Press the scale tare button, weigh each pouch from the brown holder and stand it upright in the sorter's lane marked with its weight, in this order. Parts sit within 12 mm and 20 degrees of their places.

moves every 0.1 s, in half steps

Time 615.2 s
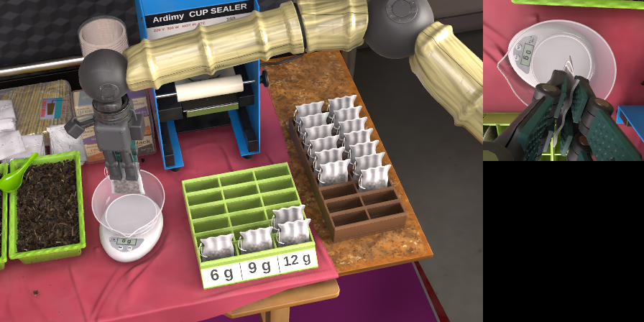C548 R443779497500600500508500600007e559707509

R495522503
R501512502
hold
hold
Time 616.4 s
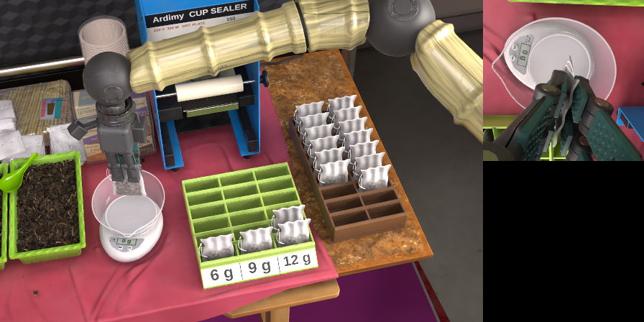C548 R444780497499600500508500600007e561707511

hold
R494522496
R492538497
R492550497
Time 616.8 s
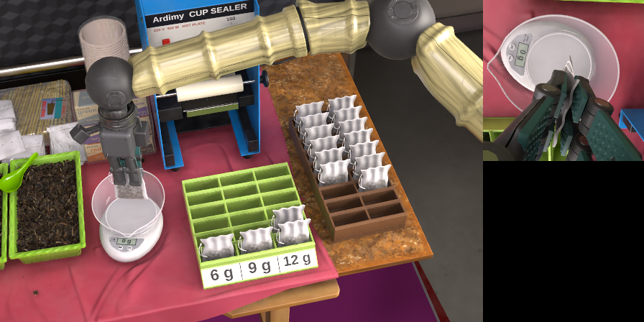C548 R444785498499600500508501600007e559709511

R490550498
R492540497
R497528499
R501516502
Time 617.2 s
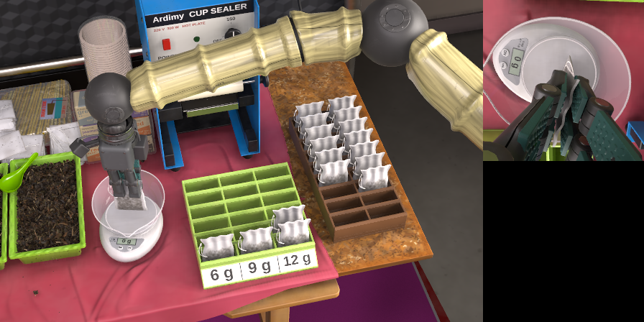C548 R443792497500600500508500600007e558713511

R501508502500500500519
hold
hold
hold
